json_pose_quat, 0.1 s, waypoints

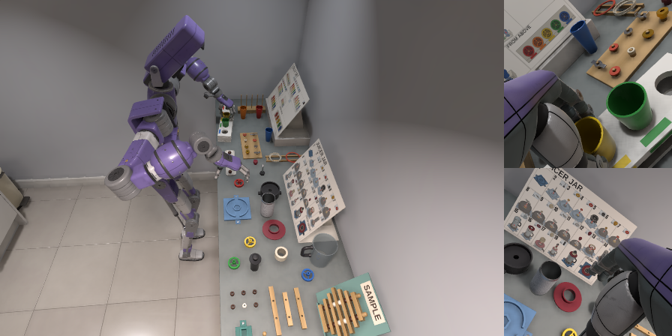R 292 -390 1193, 0 0 -100, 100 0 0, 96, tips 15 -12 123, 21 106 124, 4 106 125, -13 107 122. L 292 358 941, 0 -2 -100, -94 34 -1, 36, tips 16 -19 125, 24 -69 126, 6 -70 126, -10 -44 55. Base. Camera 267 -1187 2070, 9 69 -72, 100 -9 4
{"right": {"position": [0.292, -0.390, 1.193], "rotation": [0.000, -0.708, -0.707, 0.000], "gripper": 0.096, "thumb": [0.015, -0.012, 0.123], "index": [0.021, 0.106, 0.124], "middle": [0.004, 0.106, 0.125], "ring": [-0.013, 0.107, 0.122]}, "left": {"position": [0.292, 0.358, 0.941], "rotation": [0.005, 0.576, -0.818, 0.007], "gripper": 0.036, "thumb": [0.016, -0.019, 0.125], "index": [0.024, -0.069, 0.126], "middle": [0.006, -0.070, 0.126], "ring": [-0.010, -0.044, 0.055]}, "base": [0.000, 0.000, 0.000]}

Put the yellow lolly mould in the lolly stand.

{"right": {"position": [0.292, -0.389, 1.193]}, "left": {"gripper": 0.049, "thumb": [0.015, -0.012, 0.125], "index": [0.023, -0.078, 0.126], "middle": [0.006, -0.078, 0.126], "ring": [-0.010, -0.043, 0.057]}, "base": [0.001, -0.001, 0.000]}
